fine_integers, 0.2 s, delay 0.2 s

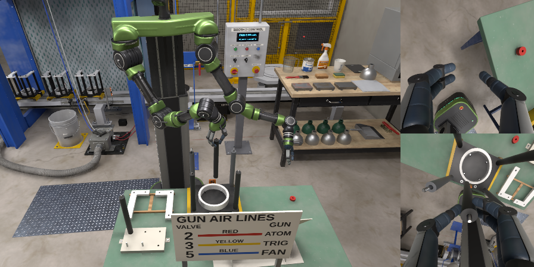R 490 173 378, 0 -2 -100, 26 -97 2, 18, tips 0 -17 145, 12 17 147, -12 18 146. L 424 673 105, 32 9 -94, 77 -61 20, 43, tips 0 31 145, 12 -30 146, -12 -30 146. Base. Camera 1596 -158 1221, -81 18 -56, 23 97 -2
48960,17318,37828,30972,4121,-84,1758,0,-1720,14471,1151,1725,14655,-1151,1770,14641,42445,67343,10526,27157,13581,5034,4319,0,3075,14536,1151,-2951,14641,-1152,-2956,14617,0,0,0

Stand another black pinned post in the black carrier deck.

47658,20020,32416,30644,6521,-34,245,0,-398,13957,1152,519,14164,-1151,665,14241,42454,67328,10545,27147,13577,5045,4364,0,3082,14532,1152,-2960,14635,-1152,-2985,14617,11,4,3
